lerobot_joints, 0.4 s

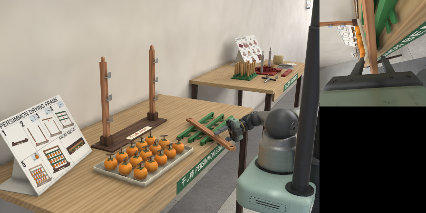R joints 114 95 73 102 -22 59 -7, 385 -284 29, 57 75 -32, -20 -25 -95, 50. Torso joints 501. Base. Camera -226 1328 714, 48 -83 -29, -86 -50 0
{"j1.pos": 113.6, "j2.pos": 95.5, "j3.pos": 72.7, "j4.pos": 102.3, "j5.pos": -22.1, "j6.pos": 58.8, "j7.pos": -7.0, "grip.pos": 46, "t1.pos": 501.1, "forward.pos": 0.0, "left.pos": 0.0, "turn_left.pos": 0.0}

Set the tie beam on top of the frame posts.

{"j1.pos": 114.4, "j2.pos": 104.9, "j3.pos": 72.9, "j4.pos": 96.7, "j5.pos": -14.3, "j6.pos": 65.8, "j7.pos": -14.4, "grip.pos": 46, "t1.pos": 501.8, "forward.pos": -0.1, "left.pos": 0.0, "turn_left.pos": 0.0}
